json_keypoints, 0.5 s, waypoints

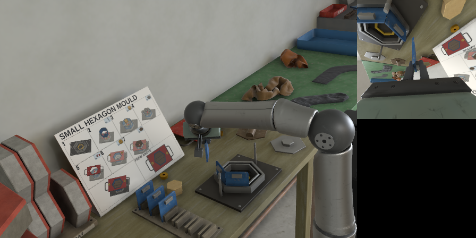R -29 -459 969, -52 -37 -77, 59 -81 -1, 14. Base. Camera 844 287 1660, -63 -62 -46, -65 75 -11
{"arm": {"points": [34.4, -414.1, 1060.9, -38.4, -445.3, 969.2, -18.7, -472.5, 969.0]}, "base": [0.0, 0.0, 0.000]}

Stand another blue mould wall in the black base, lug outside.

{"arm": {"points": [10.3, -450.1, 1041.7, -68.1, -447.7, 950.3, -65.9, -468.0, 950.2]}, "base": [-0.1, 0.0, 0.000]}
